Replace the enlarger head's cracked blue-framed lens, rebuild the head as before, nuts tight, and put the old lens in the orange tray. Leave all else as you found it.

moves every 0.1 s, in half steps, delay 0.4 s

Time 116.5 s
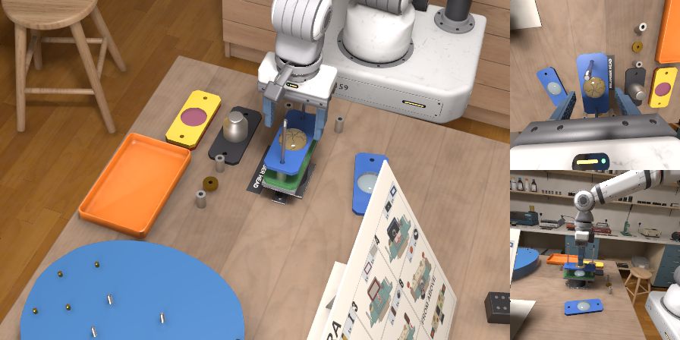C550 R518723463500600500407500536072e553633532

R499508496500502500496
R499518496
R499522496
R497518497
R497510497
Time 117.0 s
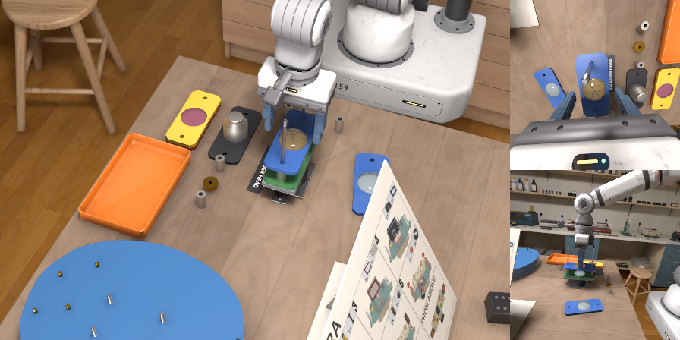C550 R518724463500600500407500536072e553634531

hold
hold
R499500496500500500460
R499500496500500500460
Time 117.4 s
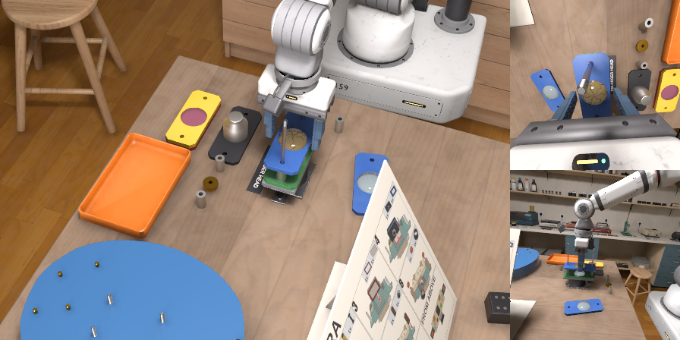C550 R518728463500600500407500537068e552634530

R499500496500500500460
R497500497500500500460
R497500497500500500490
R497500497500500500490
R497500497500500500490
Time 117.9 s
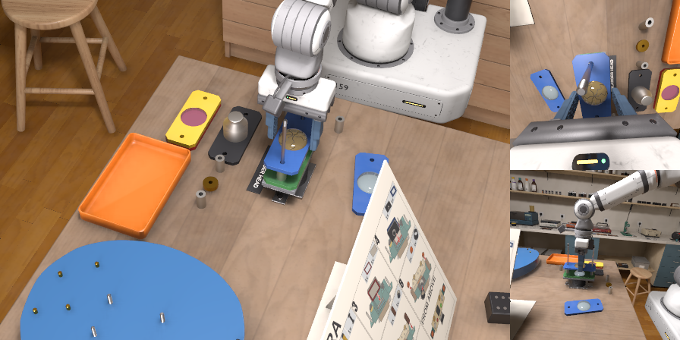C550 R518729463500600500407500537058e552634530

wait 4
R497480497
R497456497
R499426496
R499406496
R499394496
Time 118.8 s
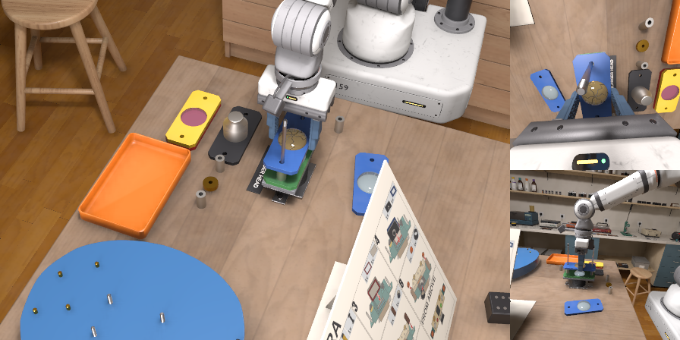C550 R518729463500600500407500537057e552634530

R493394498
R474410497
R449438498
R425478499
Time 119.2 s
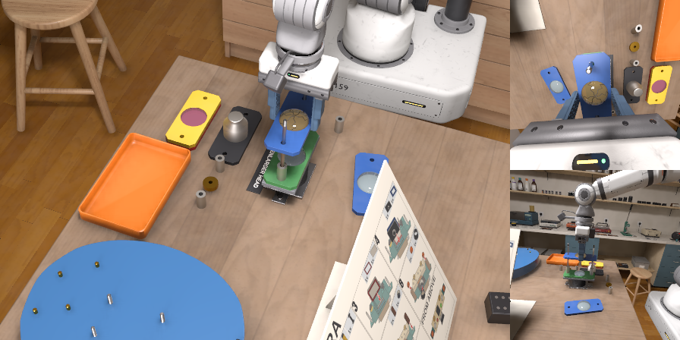C550 R518714463500600500407500537057e554633534

R411510500
R405534502
R407544502
R409548501
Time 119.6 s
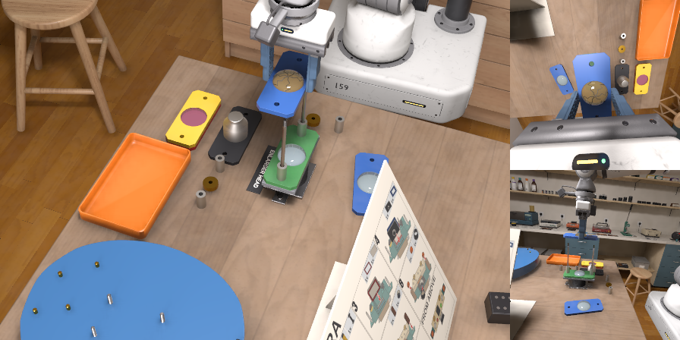C550 R515697464500600499407500537057e554632535

R409548501
R407548502
R407550502
R409548501
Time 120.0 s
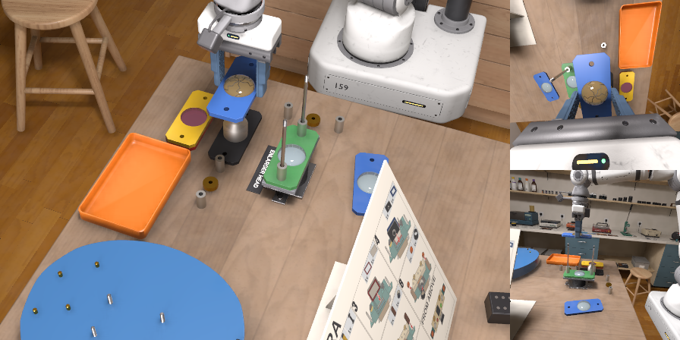C550 R494701464501600500407501537057e545636530

R411550500
R420556502
R434562500
R458554499501502502500
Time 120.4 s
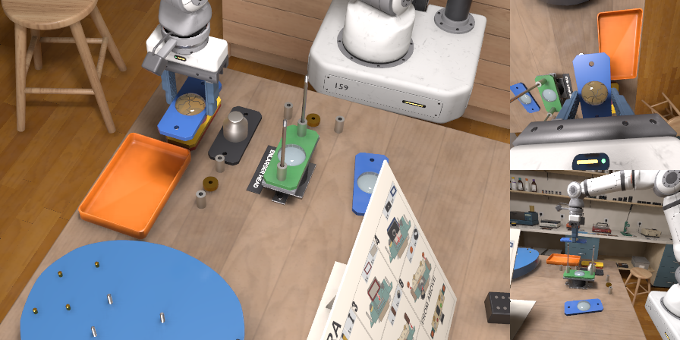C550 R478711465501600500407501537057e533642524

R480540497
R493520498
hold
hold
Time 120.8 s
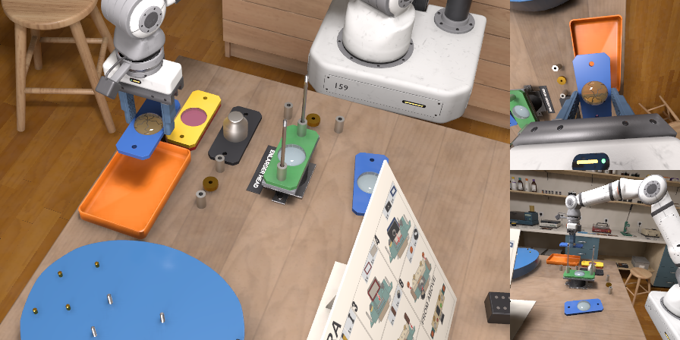C550 R460722466501600500407501537057e522650519

hold
R491510484
R483522469
R476544459500502500500
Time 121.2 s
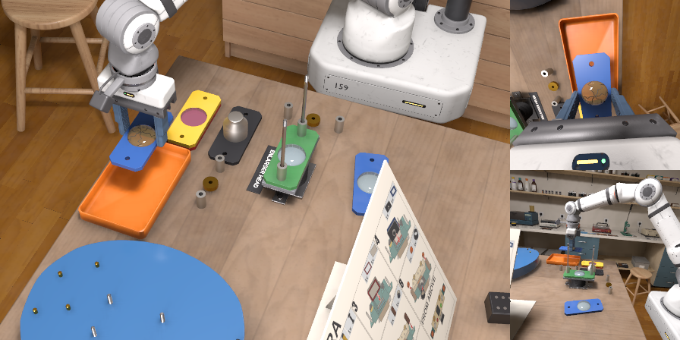C550 R457730466500600500407500538057e520652518

R475562457500504500500
R483570469
R490566486
R495548497
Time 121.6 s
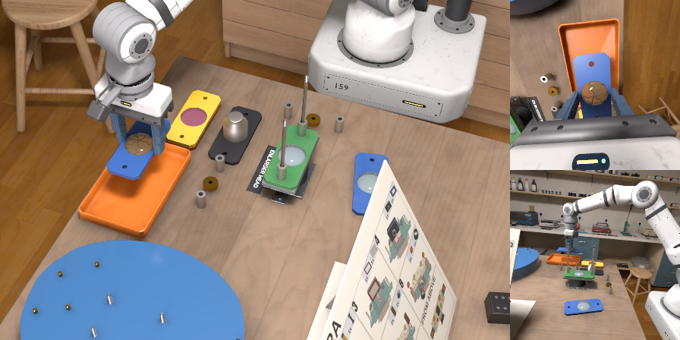C550 R456732464500600500407500538057e519654516

R495528497
R496514495
hold
hold
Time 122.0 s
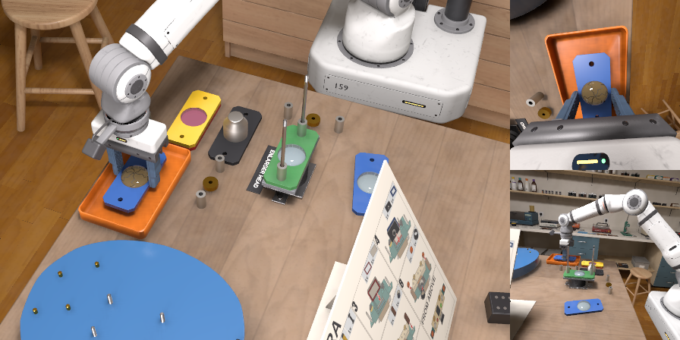C550 R453747458500600500408500539057e514662510

hold
hold
R495502495
R493504496
hold
R495504497
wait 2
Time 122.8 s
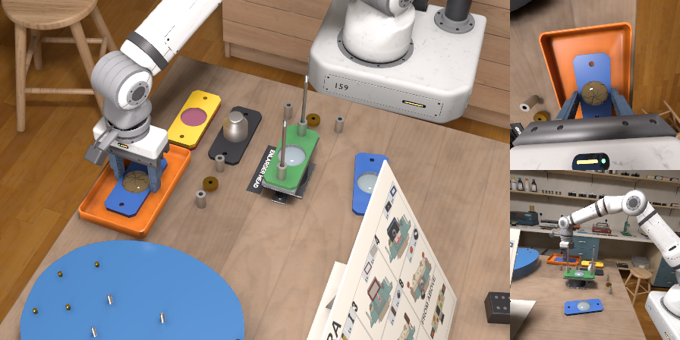C550 R453750458500600500408500539057e513662510

hold
R495504495500500500511
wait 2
R495502495
hold
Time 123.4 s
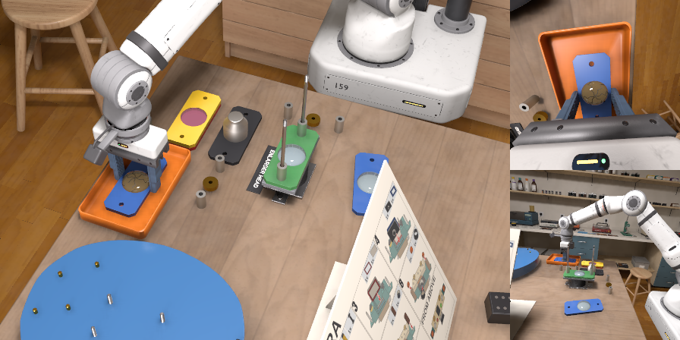C550 R453750458500600500408500539057e513662510

R495492495
R495480495
R495462495
R496446495500500500504
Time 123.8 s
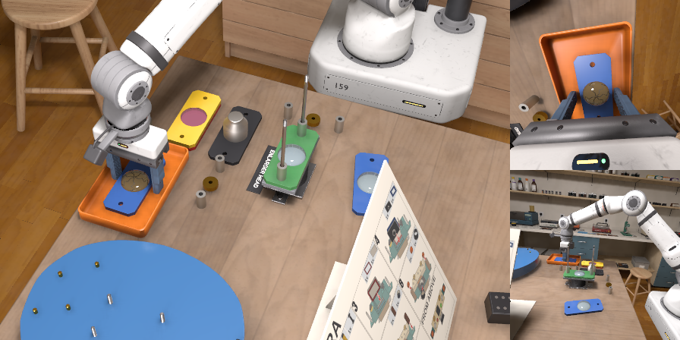C550 R453750458500600500408500539068e513662510

R499424496500498500500
R505408496499494498500
R530410496499494498500
R555420495502494499500
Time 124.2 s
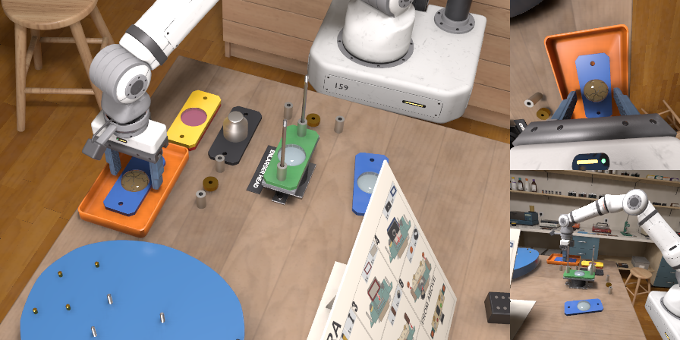C550 R453745458500600500408500539068e514661510

R573432494
R581440493500496500500
R584442495499494498500
R584442497499494498500
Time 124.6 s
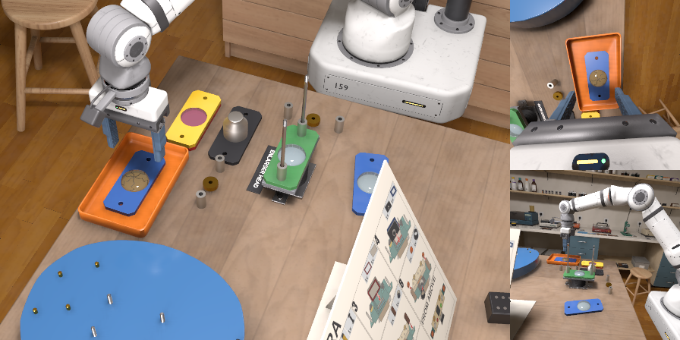C550 R455729459500600499407500537072e519656514

R584444495502496499500
R586444494502496499500
R588448494499494498500
R591456497499494498500
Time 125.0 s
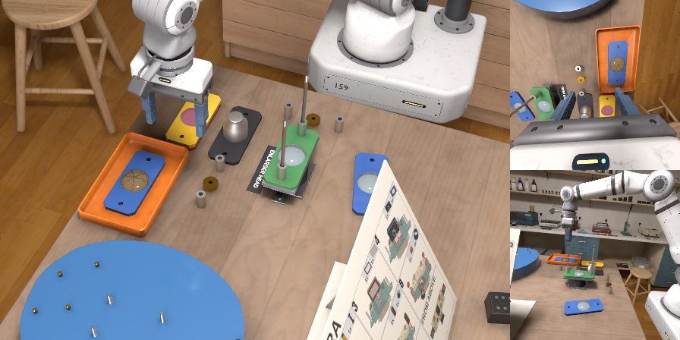C550 R472715458499600500406500534072e531645519

R596468495501494498500
R600478494501494498500
R600490494
R601502496500496500500
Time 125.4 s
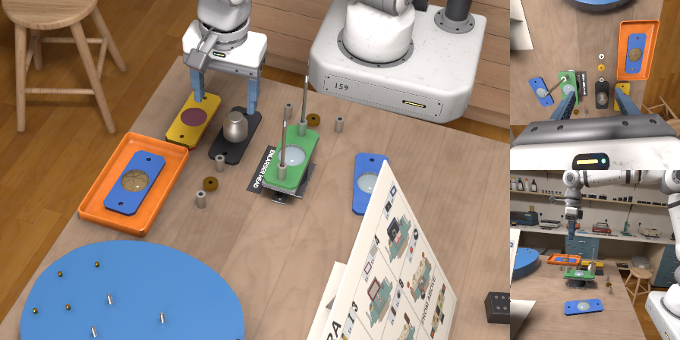C550 R494701458499600500405500530072e543638525

R598520495500494500500
R592538495499494498500
R582556495501494498500
R571572494501494498500
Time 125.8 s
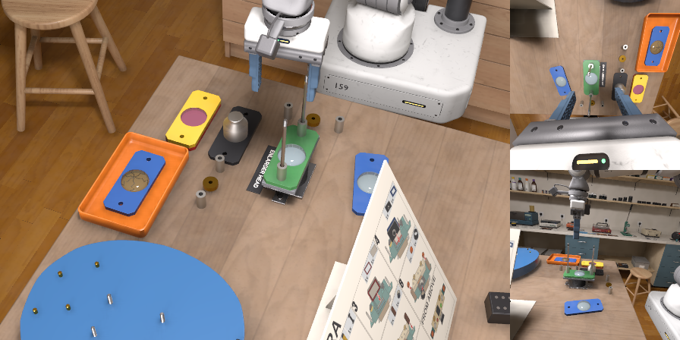C550 R515696458500600500404500526072e553634531

R562582493500496500500
R557586494500496500500
R549590496500494500500
R540594495499494498500
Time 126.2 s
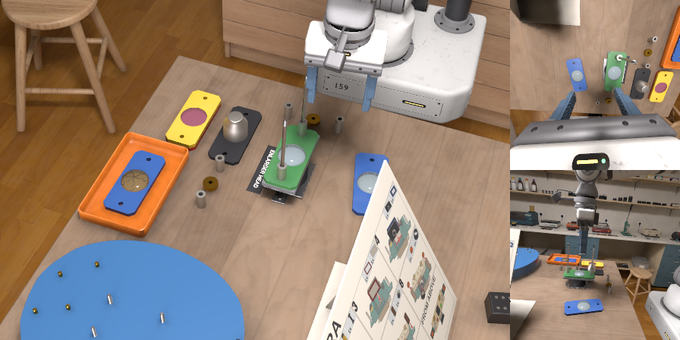C550 R536704458500600500402500522072e560631536

R526598495499496498500
R511594495500496500500
R503574495
R499548496500498500500
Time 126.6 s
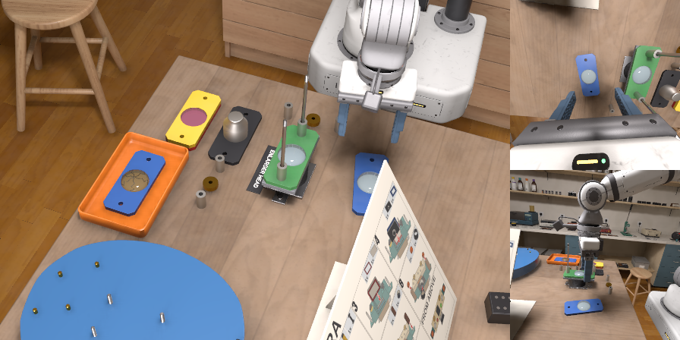C550 R548723458500600500402499518072e562632533

R499524496
hold
hold
hold
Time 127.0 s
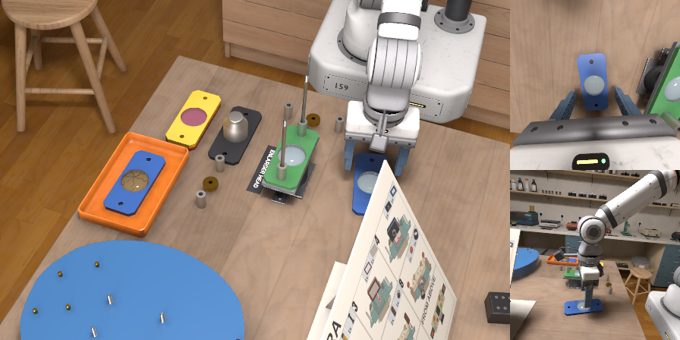C550 R552741458500600500401500515072e562635525

hold
hold
R501498496
R503498495
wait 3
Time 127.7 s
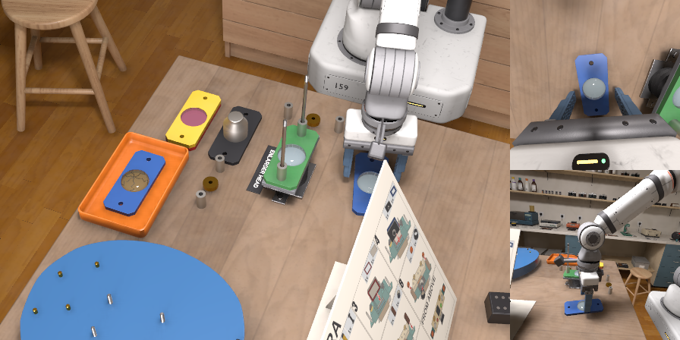C550 R552745458500600500401500515072e562636523

R499514498500500500496
R500526500500498500500
R499530498
R499526496
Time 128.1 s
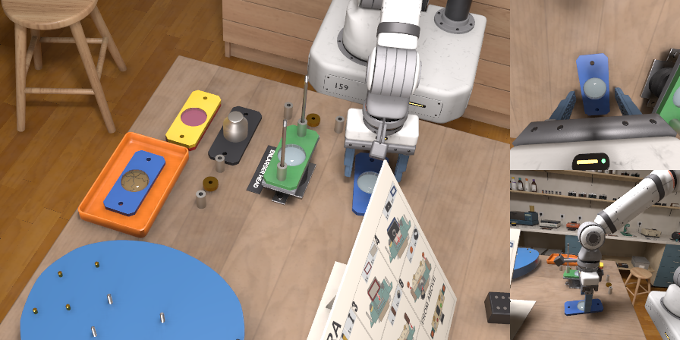C550 R552745458500600500401500515072e562636524

R499516496
hold
R501502496500500500460
R501502496500500500460
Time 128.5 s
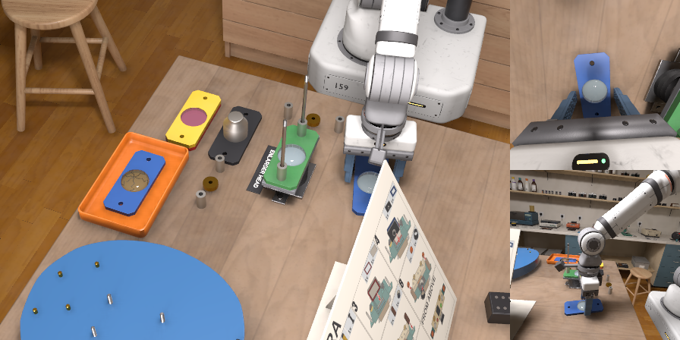C550 R552749459500600500401500514068e562636522

R501502496500500500460
R501502496500500500460
R499502496499500498460
R499502496499500498490
R499502496500500500490
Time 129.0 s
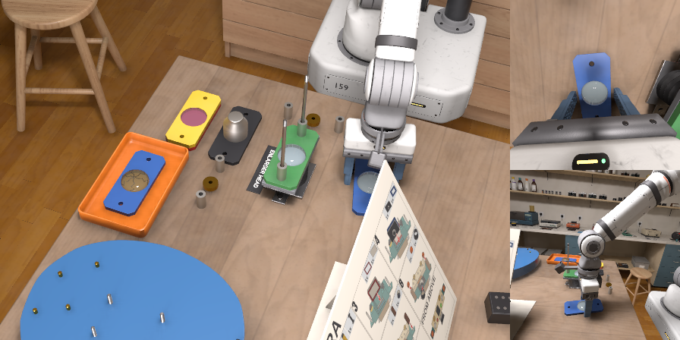C550 R552751459500600500401500514064e561637521

R499502496500500500490
hold
hold
hold
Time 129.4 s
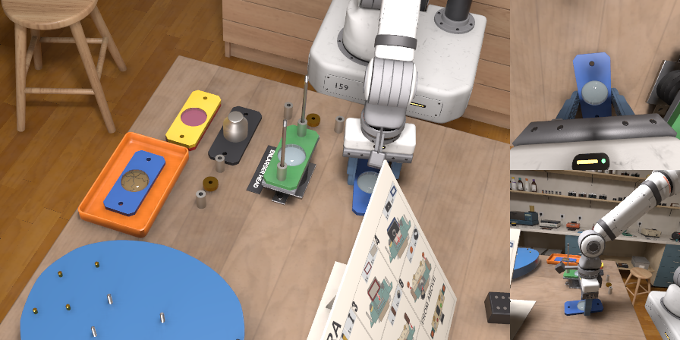C550 R552751459500600500401500514058e561637521

hold
R499492496
R499478496
R495448495500504500500
R489420497502508499500
R473406499502508499500
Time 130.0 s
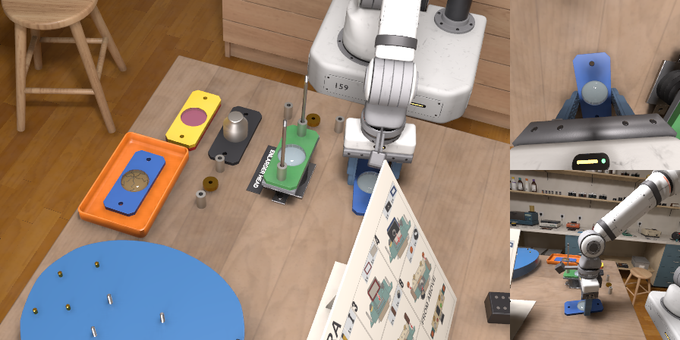C550 R552750459500600500401500514057e561637521

R459404503500508500500
R453404503500510500500
R453404503500510500500
R453404503500508500500
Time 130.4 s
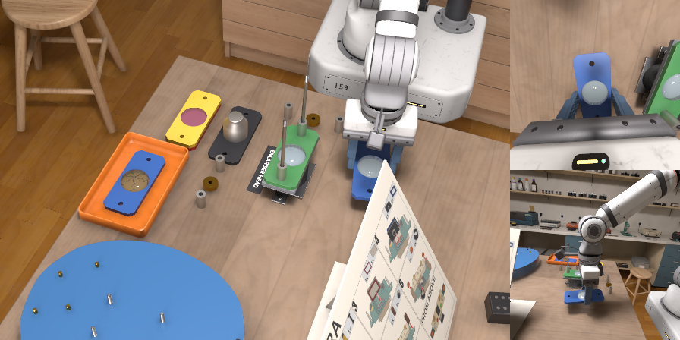C550 R551738459500600500402500517057e562634526

R453404503501508502500
R451404504501510502500
R447410505502510499500
R431434505502510499500
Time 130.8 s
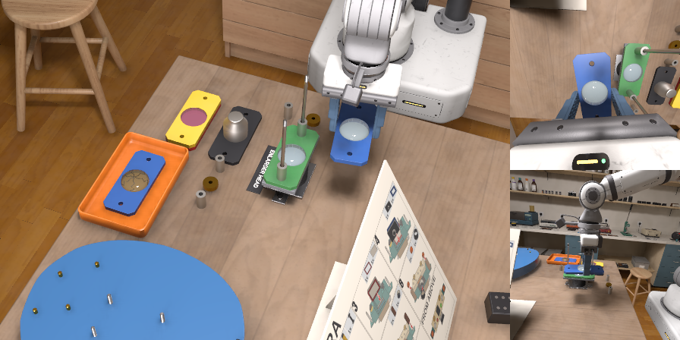C550 R541717460501600500403501524057e561632535

R417466507500510500500
R435508504500508500500
R465536500501506502500
R489534497
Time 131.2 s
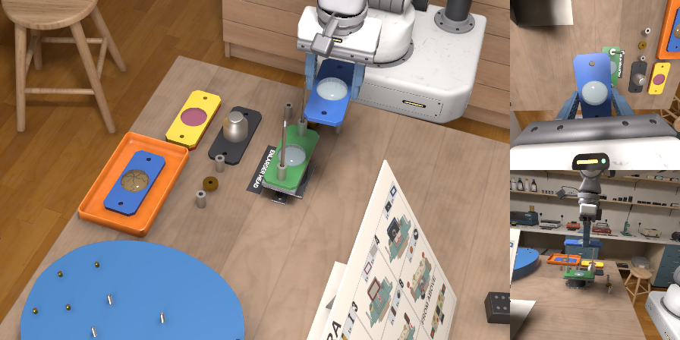C550 R530697462500600500405500531057e559631538

R497514497500502500500
R497502497
hold
hold
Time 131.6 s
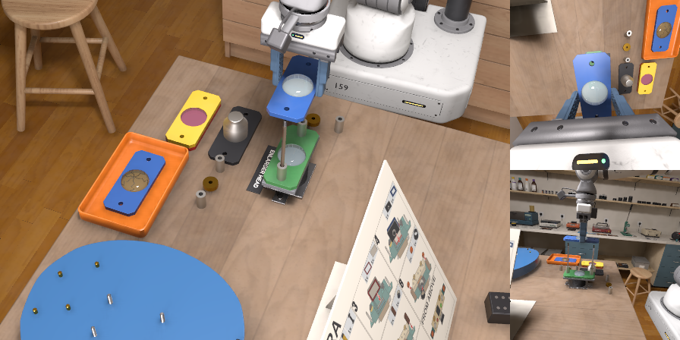C550 R519699463500600500407500536057e555632536

hold
hold
hold
R499504496
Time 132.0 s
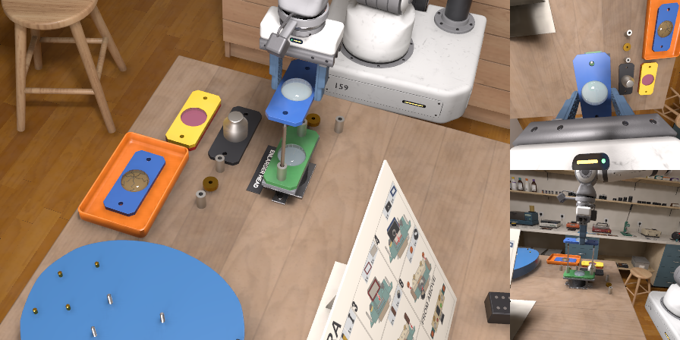C550 R518701463500600500407500537057e555632536

R499510496
R499514496
R497514497
R497508497
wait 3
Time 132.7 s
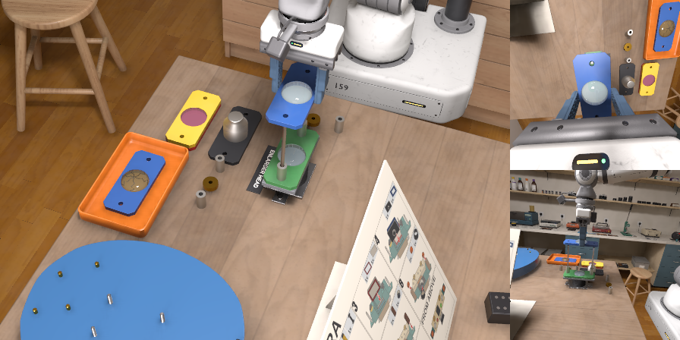C550 R519703463500600500407500537057e555632536

hold
hold
R497498497
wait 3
R497516497
R497536497
R497562497
R497578497
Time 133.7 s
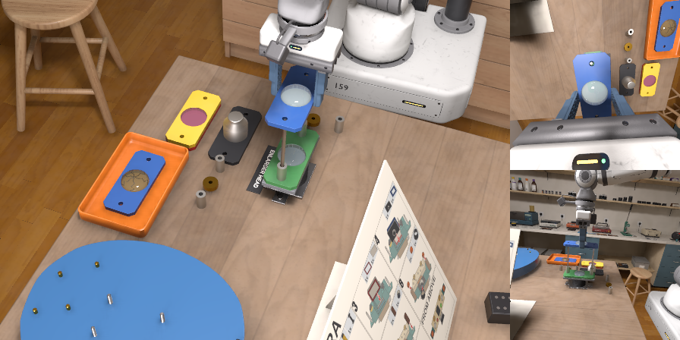C550 R518704463500600500407500537057e555632536

R497582497
R497574497
R497552497
R497530497
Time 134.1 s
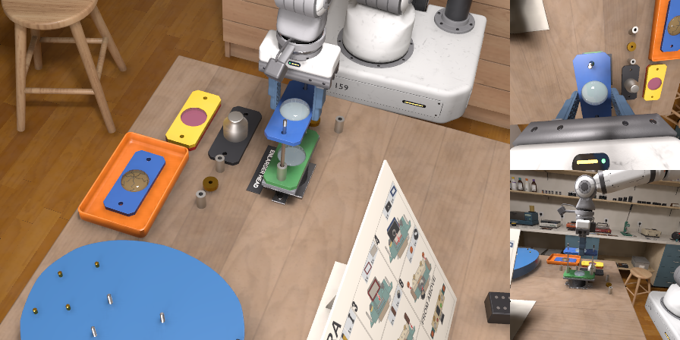C550 R518714464500600500407500537057e554632534

R497514497
hold
hold
R499502496500500500511
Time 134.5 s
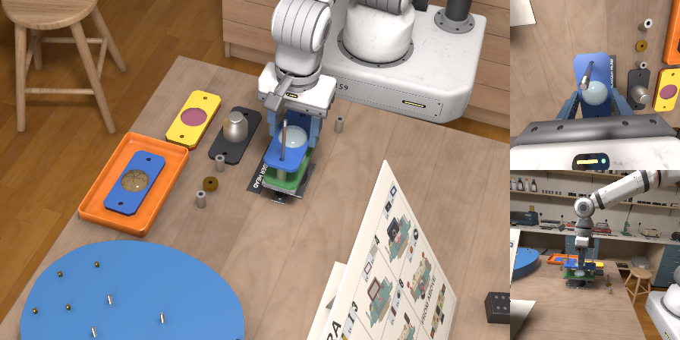C550 R518728463500600500407500536057e552634530

hold
hold
hold
R497488497
R497470497
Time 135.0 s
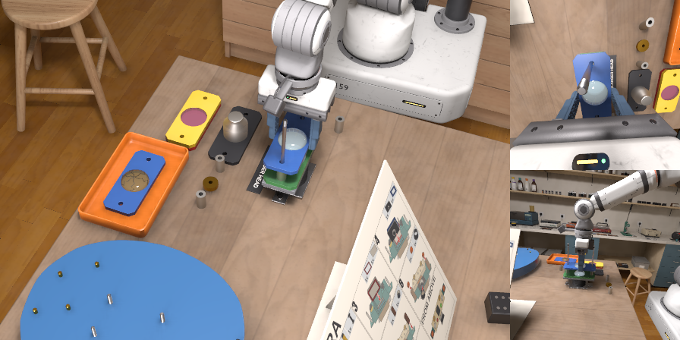C550 R518729464500600500407500536060e552634530

R497444497
R499418496
R499400496
R499394496
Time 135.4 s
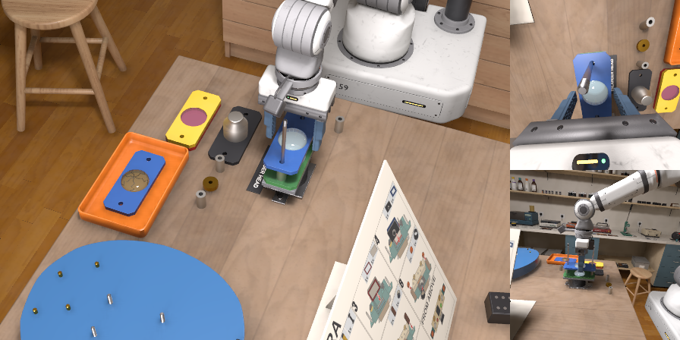C550 R518728464500600500407500536068e552634530

R485404492500500500464
R463424481
R442464473
R428510465
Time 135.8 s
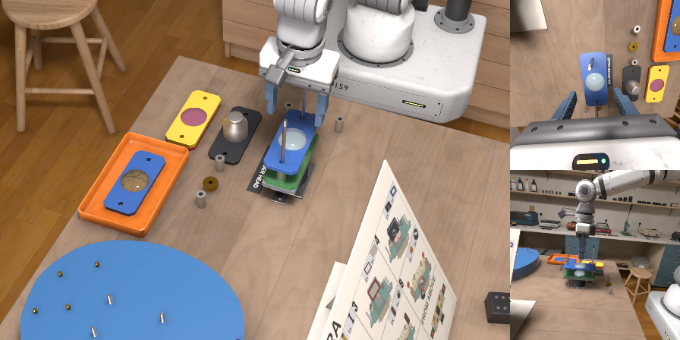C550 R518715463500600500407500536068e554632535

R423548462
R426568465
R431576470
R435580471
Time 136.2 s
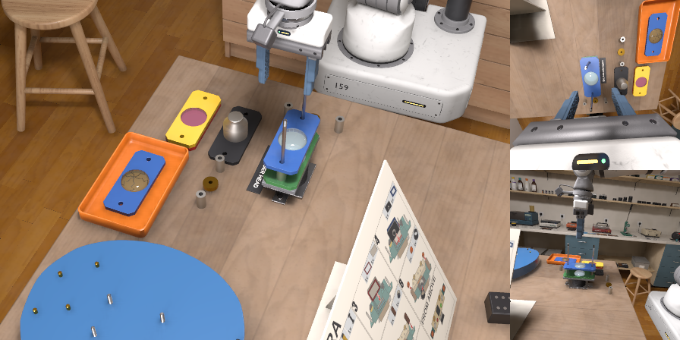C550 R512696461500600500407500537056e552633533

R435580469
R435578469
R440580471
R451584474
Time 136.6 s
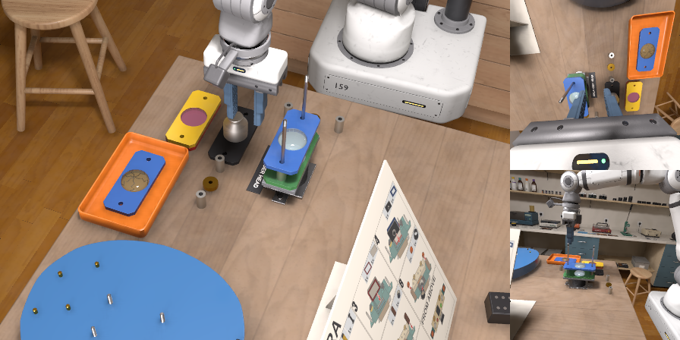C550 R497709454500600500407500536032e543640522

R466576483
R483556490
R495532495
hold
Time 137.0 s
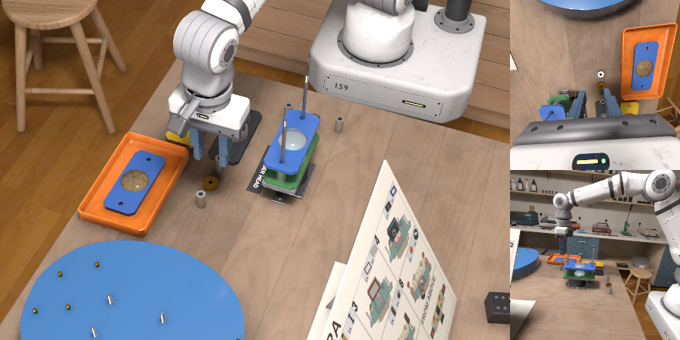C550 R484726449500600500407500536032e533648513

R496504495
hold
hold
hold
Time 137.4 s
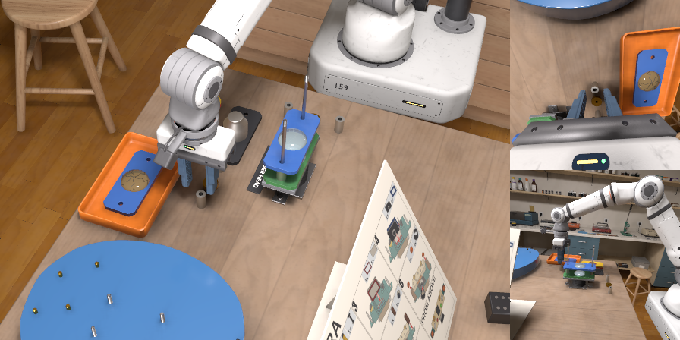C550 R480738447500600500407500536032e529653509

hold
hold
R496502495
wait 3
R497518497500500500494
R498534499
R495538497
R495532495
R496520495
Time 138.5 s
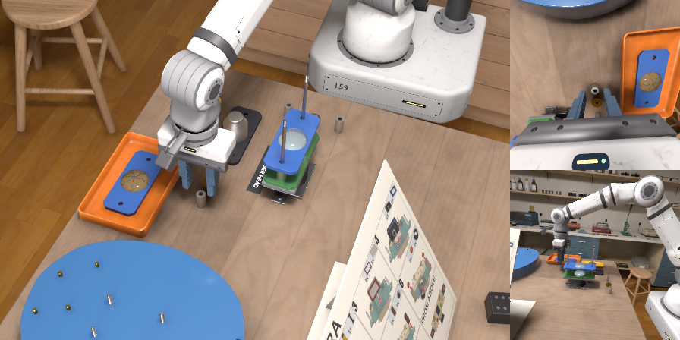C550 R480739447500600500407500536032e529653508

hold
hold
R496500495502500499474
hold
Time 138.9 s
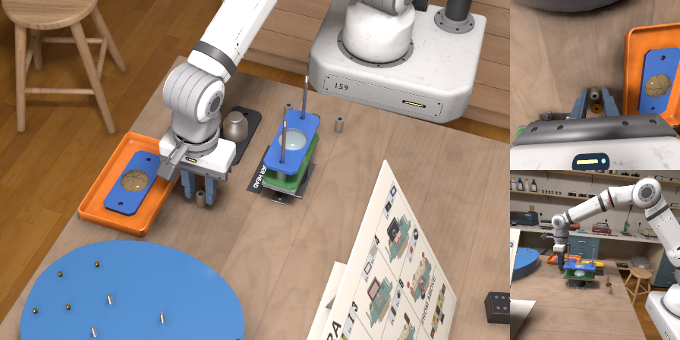C550 R480745447500600500407500536026e528655507

R496502495500500500500
hold
hold
hold
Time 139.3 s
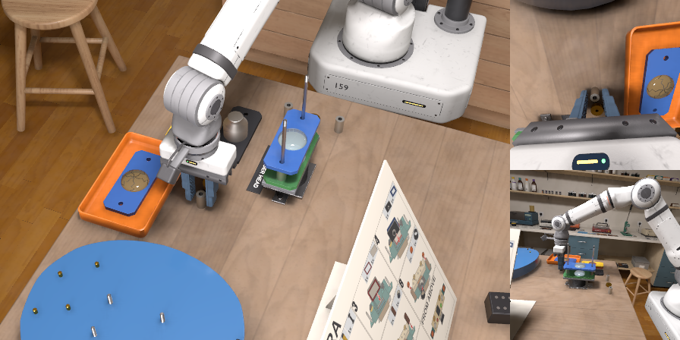C550 R480747447500600500407500536026e528655507

hold
hold
R495490495
R497476497
R501450496
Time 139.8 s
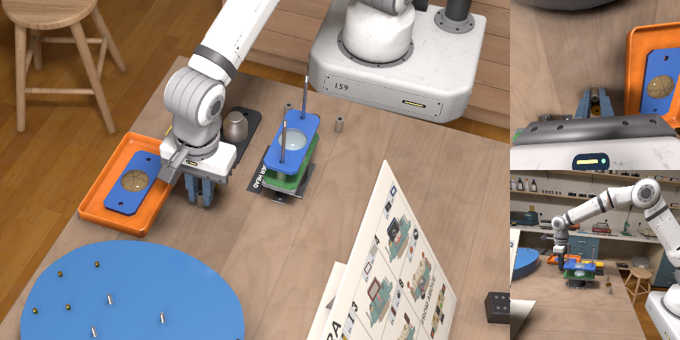C550 R480747447500600500407500536015e528655507

R507424496
R520410498
R533404499
R541404499
R541406499
